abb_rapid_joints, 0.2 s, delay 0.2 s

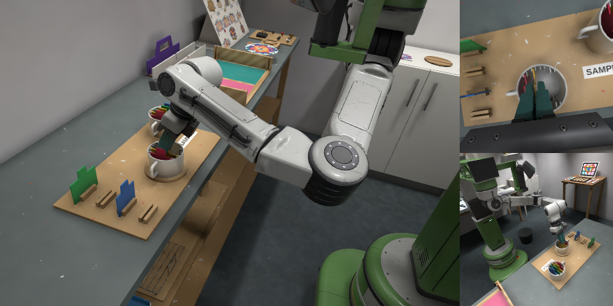R joints -88 72 84 112 -68 -81 162, 759 203 89, 39 -2 -92, -6 -100 0, 8. Torso joints 374. Camera 448 833 579, 18 -79 -58, -96 -28 9
MoveAbsJ [-88.0,71.5,83.7,112.2,-67.6,-80.5,162.1], vmax, fine, tool0;
g_MoveTo 7.8;
Set_torso [374.0];

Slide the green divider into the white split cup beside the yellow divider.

MoveAbsJ [-87.7,72.4,82.6,112.4,-68.7,-81.3,161.8], vmax, fine, tool0;
g_MoveTo 8.9;
